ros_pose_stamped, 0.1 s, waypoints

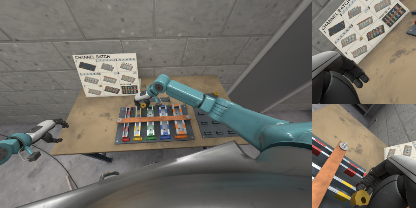R 474 -32 107, 1 1 -100, 42 91 1, 25, tips 15 25 124, 22 64 125, 4 67 125. L 400 381 137, 13 -3 -99, -96 26 -13, 50, tips 15 -14 124, 21 -79 125, 4 -79 125. Base. Head -15 55. Camera 110 -19 639, 55 -15 -82, -26 -97 0
right_pose: {position: {x: 0.4738, y: -0.0321, z: 0.1068}, orientation: {x: 0.218, y: 0.976, z: 0.004, w: 0.005}}
right_gripper: {position: 0.0253}
right_thumb: {thumb_x: 0.0152, thumb_y: 0.0250, thumb_z: 0.1243}
right_index: {index_x: 0.0216, index_y: 0.0636, index_z: 0.1250}
right_middle: {middle_x: 0.0040, middle_y: 0.0670, middle_z: 0.1251}
left_pose: {position: {x: 0.4004, y: 0.3811, z: 0.1374}, orientation: {x: -0.605, y: 0.794, z: -0.052, w: 0.042}}
left_gripper: {position: 0.0498}
left_thumb: {thumb_x: 0.0147, thumb_y: -0.0144, thumb_z: 0.1244}
left_index: {index_x: 0.0210, index_y: -0.0793, index_z: 0.1253}
left_middle: {middle_x: 0.0041, middle_y: -0.0790, middle_z: 0.1254}
base: {forward: 0.0000, left: 0.0000, turn_left: 0.000}
head: {pan: -0.261, tilt: 0.961}

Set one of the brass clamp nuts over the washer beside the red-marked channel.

right_pose: {position: {x: 0.4652, y: 0.0628, z: 0.1135}, orientation: {x: 0.065, y: 0.998, z: 0.004, w: 0.003}}
right_gripper: {position: 0.0113}
right_thumb: {thumb_x: 0.0171, thumb_y: 0.0445, thumb_z: 0.1192}
right_index: {index_x: 0.0207, index_y: 0.0519, index_z: 0.1212}
right_middle: {middle_x: 0.0047, middle_y: 0.0600, middle_z: 0.1229}
left_pose: {position: {x: 0.4004, y: 0.3814, z: 0.1379}, orientation: {x: -0.605, y: 0.794, z: -0.053, w: 0.042}}
left_gripper: {position: 0.0493}
left_thumb: {thumb_x: 0.0148, thumb_y: -0.0142, thumb_z: 0.1244}
left_index: {index_x: 0.0209, index_y: -0.0798, index_z: 0.1253}
left_middle: {middle_x: 0.0041, middle_y: -0.0790, middle_z: 0.1253}
base: {forward: -0.0001, left: 0.0001, turn_left: 0.000}
head: {pan: -0.258, tilt: 0.961}
